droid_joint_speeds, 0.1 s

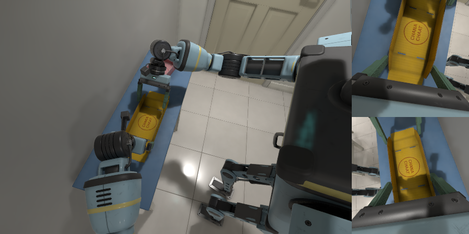R joints 81 13 -43 71 -104 92 -61, 571 -29 65, -13 57 -81, 97 23 0, 100. L joints 80 40 -59 100 -104 75 -26, 530 138 38, 12 -45 -88, -97 -26 0, 110. Torso joints 414. Base. Camera 313 307 635, 20 -48 -85, -87 -48 7

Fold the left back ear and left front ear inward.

[-0.04, 0.00, -0.02, -0.04, -0.02, -0.05, -0.06, 0.09, 0.00, 0.00, 0.00, 0.00, 0.00, 0.00, 0.00, 0.00, 0.000, 0.000, 0.000, 0.00]
